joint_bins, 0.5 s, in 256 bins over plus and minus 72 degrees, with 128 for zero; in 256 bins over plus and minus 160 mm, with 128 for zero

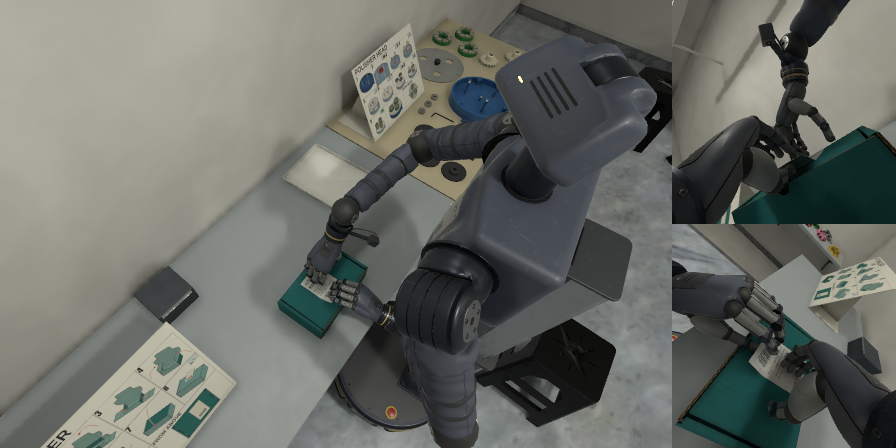R joints 42 18 -84 99 49 -56 -11, 337 79 92, 0 -10 -100, 1 100 -10, 54, tips 15 13 125, 21 83 125, 4 80 125, -12 81 122, -27 83 109. L joints -32 13 -42 87 47 73 -48, 281 110 99, 90 14 -42, -42 -6 -91, 18, tips 15 -31 123, 21 -64 125, 4 -64 125, -13 -65 122, -27 -67 109. Torso joints 861. Base. Camera 125 469 1077, 24 -47 -85, -83 -55 6

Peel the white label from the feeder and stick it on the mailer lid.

128 128 128 128 128 128 128 165 128 128 128 128 126 129 128 128 128 128 128 128 128 128 128 126 155 121 137 121 119 146 76 129 130 129 128 128 128 128 127 128 128 128 128 128 128 128 128 128 128 128
